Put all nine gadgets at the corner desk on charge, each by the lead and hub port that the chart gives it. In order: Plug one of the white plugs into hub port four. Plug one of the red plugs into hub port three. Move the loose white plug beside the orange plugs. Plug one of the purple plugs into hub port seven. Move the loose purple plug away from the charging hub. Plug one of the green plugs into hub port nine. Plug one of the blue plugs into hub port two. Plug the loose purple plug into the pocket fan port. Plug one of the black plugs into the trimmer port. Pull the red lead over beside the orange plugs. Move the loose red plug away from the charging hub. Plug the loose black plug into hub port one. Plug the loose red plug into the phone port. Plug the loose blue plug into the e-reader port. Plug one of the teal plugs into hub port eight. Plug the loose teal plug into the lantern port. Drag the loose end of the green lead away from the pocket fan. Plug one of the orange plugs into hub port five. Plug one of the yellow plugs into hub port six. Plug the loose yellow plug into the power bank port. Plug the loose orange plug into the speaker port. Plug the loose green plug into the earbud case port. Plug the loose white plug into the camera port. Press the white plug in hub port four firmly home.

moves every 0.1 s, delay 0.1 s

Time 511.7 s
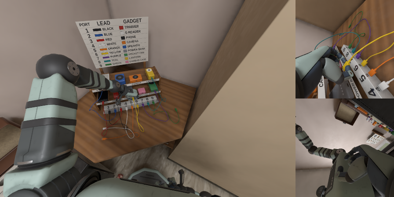C551 R517633251480409536403514480014t515521591i514558592m506536562r491534555e603627208 L475643367493597523404499474004t515473591i516452591m505462553r492464547e439544308 E509550

Lt501493497i501507496
hold
hold
Lt500493497
L500499500
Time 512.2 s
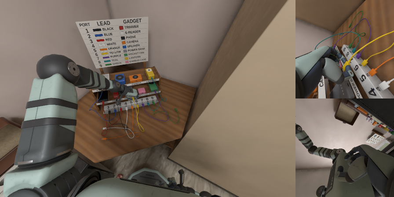C551 R517633252480409536403514480014t515521591i514558592m506536562r491534555e603627208 L475643368493597523404500474004t516473591i516452591m505462553r492464547e439544308 E509550

hold
hold
hold
hold
hold
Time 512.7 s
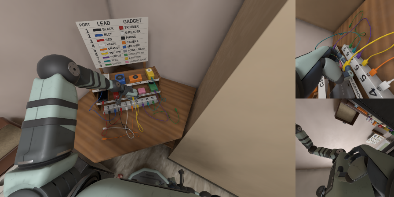C551 R517633252480409536403514480014t515521591i514558592m506536562r491534555e603627208 L475643368493597523404500474004t515473591i516452591m505462553r492464547e439544308 E509550

hold
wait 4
L493508506498500498500
L486516513497501497500t501490495i501509494
L482521516496501497500i501510494
L484518516496501497500t501488495i502511494
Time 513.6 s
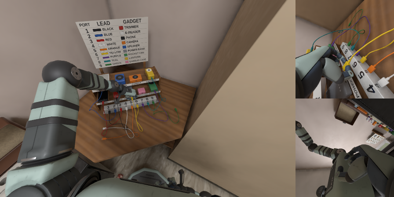C551 R517633252480409536403514480014t515521591i514558592m506536562r491534555e603627208 L471647372496598520403501474004t515473591i515452591m505462553r492464547e436549310 E509550

L489511512t501487494i503512493
L495503508t501488495i502511494
hold
L500498500500500500500i502511493
Li499512493
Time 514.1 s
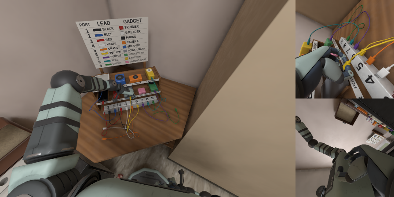C551 R517633252480409536403514480014t515521591i514558592m506536562r491534555e603627208 L467652376498599517403502475003t515473591i519452592m505462553r492464547e434559312 E509550

Li499512492
L500500499
hold
Li503511493
hold
